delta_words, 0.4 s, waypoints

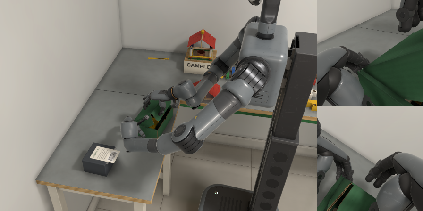R -34 1006 1289, -27 96 12, -88 -30 38, 58, tips 16 8 123, 27 83 125, 6 83 125, -16 83 121. L -113 1106 1263, 38 84 39, 63 8 -78, 85, tips 17 4 124, 28 -98 125, 6 -97 125, -17 -97 121. Base. Camera 1152, 0 61 80, 100 1 0

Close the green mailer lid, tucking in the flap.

R left 8 down 21 away 4 tipnear 2 tipright 5 close 15t500504500i500500500m500500500r500499500 L right 0 tipaway 0 close 1t500500500i500503501m500500500r500500500 B499500500
